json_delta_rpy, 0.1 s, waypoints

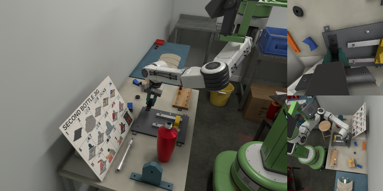R 738 166 96, 13 1 -99, -99 0 -13, 25. Base. Camera 530 1092 797, 22 -79 -57, -96 -29 4

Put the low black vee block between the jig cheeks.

{"arm": {"position": {"x": -42.7, "y": 36.0, "z": -1.0}, "rotation": {"roll": -0.8, "pitch": -1.4, "yaw": 0.1}, "grip": 0.00}, "base": {"forward": 0.5, "left": -0.5, "turn_left": 0.0}}
